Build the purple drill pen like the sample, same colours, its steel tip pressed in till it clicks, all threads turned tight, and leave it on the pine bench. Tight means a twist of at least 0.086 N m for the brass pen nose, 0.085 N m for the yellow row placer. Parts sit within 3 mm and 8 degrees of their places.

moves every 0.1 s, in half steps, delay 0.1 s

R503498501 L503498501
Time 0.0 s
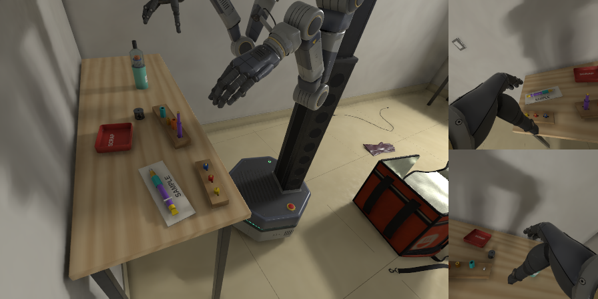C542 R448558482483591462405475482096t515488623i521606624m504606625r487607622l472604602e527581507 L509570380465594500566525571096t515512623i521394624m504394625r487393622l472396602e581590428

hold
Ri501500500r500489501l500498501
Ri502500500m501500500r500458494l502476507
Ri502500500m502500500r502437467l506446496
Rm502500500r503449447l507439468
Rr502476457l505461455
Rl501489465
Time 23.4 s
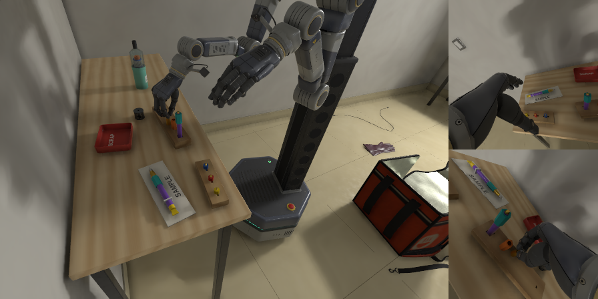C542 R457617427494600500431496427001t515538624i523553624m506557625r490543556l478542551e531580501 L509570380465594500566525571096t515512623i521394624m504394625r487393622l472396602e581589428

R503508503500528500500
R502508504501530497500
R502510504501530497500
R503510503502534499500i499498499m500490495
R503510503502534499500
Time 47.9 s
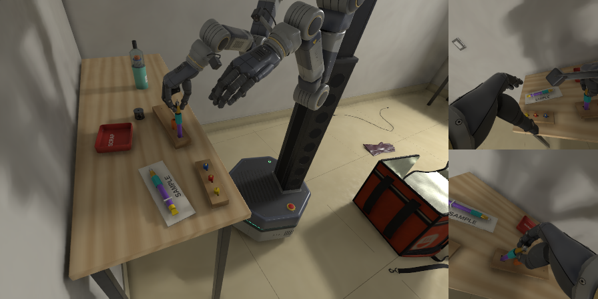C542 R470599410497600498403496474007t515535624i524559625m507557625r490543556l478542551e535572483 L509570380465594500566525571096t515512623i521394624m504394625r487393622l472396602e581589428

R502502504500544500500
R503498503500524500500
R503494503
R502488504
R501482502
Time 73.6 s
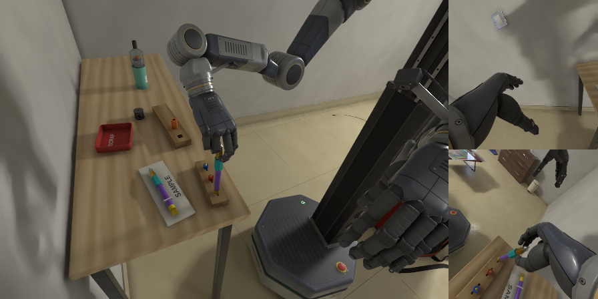C542 R504591351502600498572497430024t515527624i524566625m507566625r490541566l478540560e543558407 L553570294465594498561525575096t515512623i521394624m504394625r487393622l472396602e623589347

R502498504500430500500
R503498503500456500500
R503500503500482500500
hold
hold
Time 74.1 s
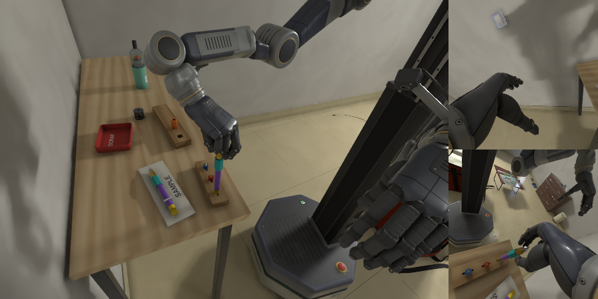C542 R504591351503600499591497460024t515527624i524566625m507566625r490541566l478540560e536545403 L553570294465594498561525575096t515512623i521394624m504394625r487393622l472396602e623589347

Rt500501500
Rt500505500i500496500m500496500
R503500501
Rt500504500m500496500
R503500503t500504500i500496500m500496500
R503500503t500504500i500496500m500496500
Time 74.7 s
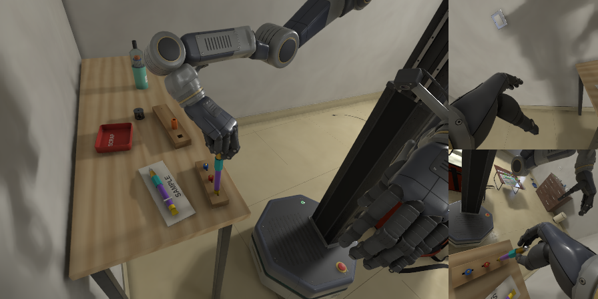C542 R504591351503600499591497459015t515532624i524562625m507562625r490541566l478540560e536545403 L553570294465594498561524575096t515512623i521394624m504394625r487393622l472396602e623589347

Rt500504500i500496500m500496500
R503500503500506500500t500499500i500496500m500501500
R503502503500512500500t500504499i499499500m500499500
R502504504500520500500t501510497i499497499m499496498r500500498l500500498
R502504504500526500500t501515495i499496498m499493497r500500497l501500497
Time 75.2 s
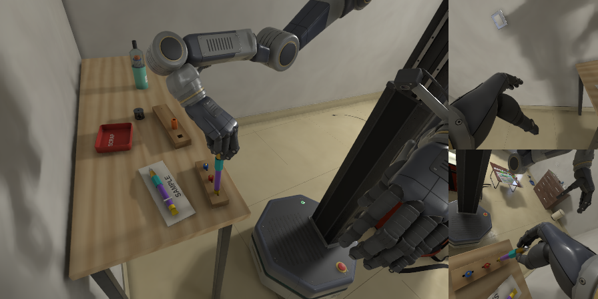C542 R504592351503600499589497454011t515534625i524559626m507561625r490541566l478540560e537548404 L553570294465594498561524575096t515512623i521394624m504394625r487393622l472396602e623589347

R502502504500528500500t502512496m500494497
R501504502498534501500t502512496i499495498m500494498r500500497l501501497
R503504501498558501500t502513496i499494498m500493498r500500497
R503502503500584500500t501514495m499493497l500500498
R503502503500600500500r500500497l500500498e576580519
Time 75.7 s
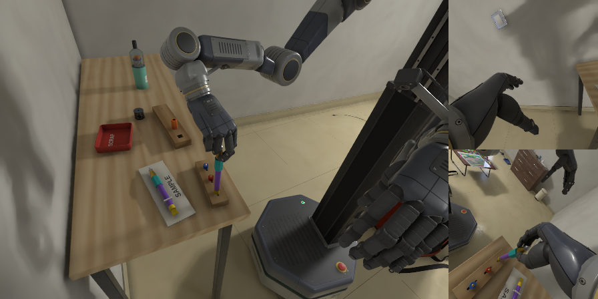C542 R504592351501600497555497417008t515536624i524558625m506560625r490540561l479540555e547564409 L553570294465594498561524575096t515512623i521394624m504394625r487393622l472396602e623589347

R503504503499606498500i498494498l500500498
R503502503499606498500
R503502503500606500500t501513496m500492497r500501497l500501498
R503502501500606500500
R503502501500604500500
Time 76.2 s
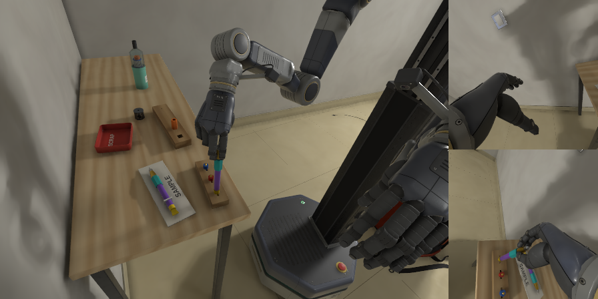C542 R504592351499600497460496408008t515536624i523558625m505560625r490541557l478541552e568580414 L553570294465594498561524575096t515512623i521394624m504394625r487393622l472396602e623589347

R503502501500604500500
R503502501500606500500i499493498r500501499l500501499e542504482
R502502499500606500500
R502502499503606501500
R502502499503606501500
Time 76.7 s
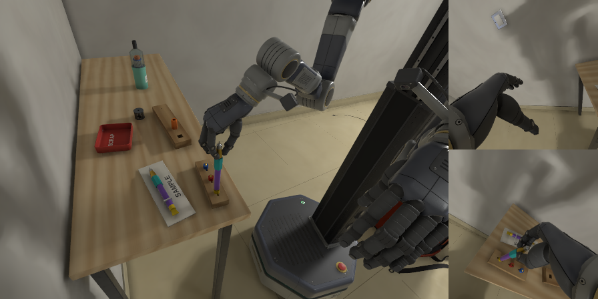C542 R504592351497600499402497482007t515536624i524558625m505560625r490542556l478542551e577579408 L553570294465594498561525575096t515512623i521394624m504394625r487393622l472396602e623589346

R502502499500606500500
R500502500500606500500
R501502502502606499500
R501502502502602499500
R501502502502598499500
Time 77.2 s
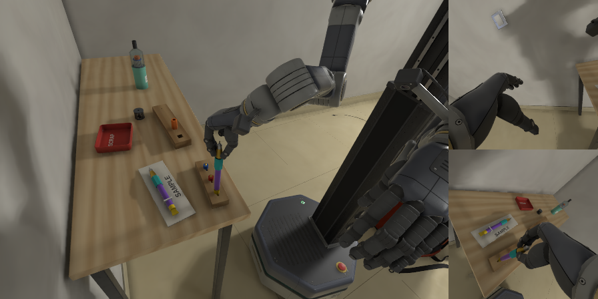C542 R504592351497600502431497572007t515536624i524558625m505560625r490542556l478542551e572563389 L553570294465594498561525575096t515512623i521394624m504394625r487393622l472396602e623589346

R502502504502586499500
R502502504502568499500
R502500504500542500500
Rt500513495r499501500
R503502503499504498500
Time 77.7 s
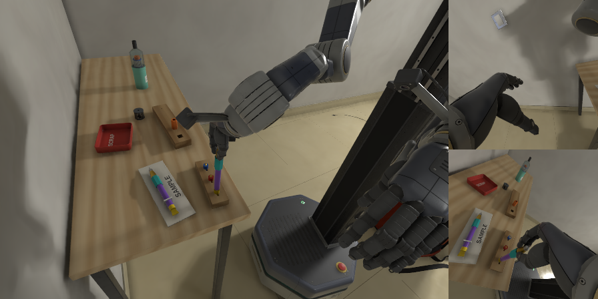C542 R504592351498600503475496597007t515536624i524558625m505560625r490542556l478542551e562546382 L553570294465594498561524575096t515512623i521394624m504394625r487393622l472396602e623589347

hold
hold
R503500501t500512497i499494498m500493498
R503498501t500505499i499497499m500497499
R502496504t500499500i500501500m500501500
R502496504500498500500t500499500i500502500m500502500
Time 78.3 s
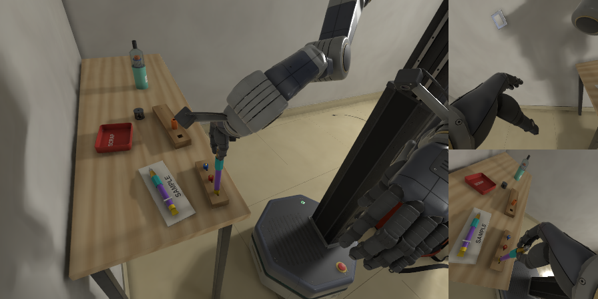C542 R504592351499600503476497597009t515535624i524558625m505560625r489543556l478542551e562545382 L553570294465594498561524575096t515512623i521394624m504394625r487393622l472396602e623589347

R503494503500488500500t500498500i500503500m500503500
R503494503500476500500t500497500i500504500m500504500
R503496503500470500500t500495500i500506500m500505500r500499502l500499501
R503496503500466500500t500495500m501503500r500499504l501498505
R501498502500444500500l501497505
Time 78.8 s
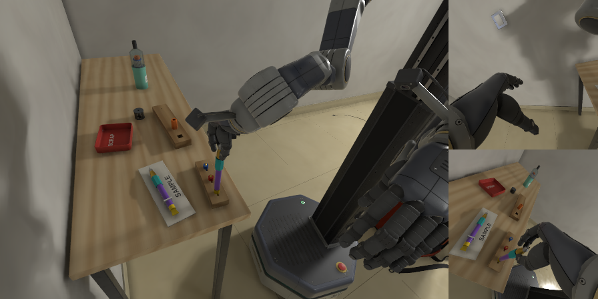C542 R504591351499600503455497589021t515530624i524565625m506566625r490542558l478541552e567553384 L553570294465594498561525575096t515512623i521394624m504394625r487393622l472396602e623589346

R501500502500418500500t500498500r500499506l500499504
R503500503498402501500l500500503
R502498506499396503500r500499505l500500503e537578569
R502498506501394502500
R502498504501396502500
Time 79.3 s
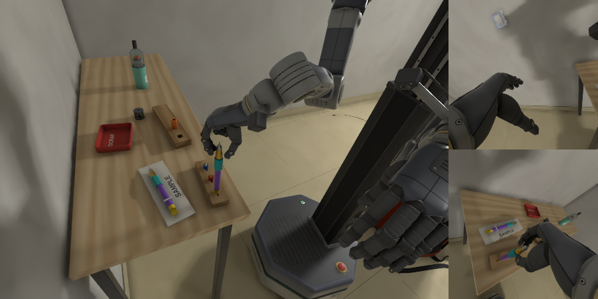C542 R504591351497600501402497521023t515528624i524566625m506566625r490540565l478540558e577574401 L553570294465594498561525575096t515512623i521394624m504394625r487393622l472396602e623589347

R500498504500396500500l501500501
R502498504500394500500
R500498504500394500500
R500498504500394500500
R500498504498394501500
